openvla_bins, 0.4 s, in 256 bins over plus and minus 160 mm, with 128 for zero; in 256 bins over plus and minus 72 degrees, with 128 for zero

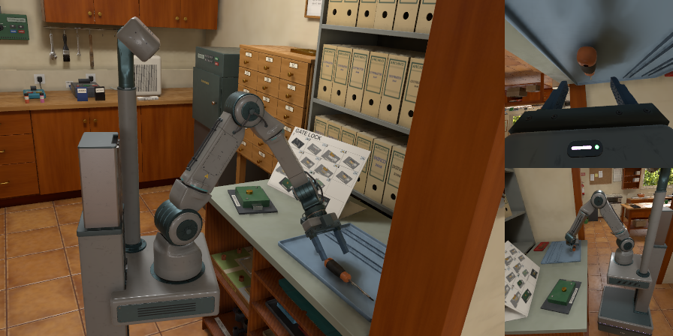R 253 263 1307, 35 86 -38, 86 -14 49, 76. Base. Camera 750, 7 -94 -35

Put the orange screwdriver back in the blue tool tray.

107 80 101 128 128 128 255 128 128 128
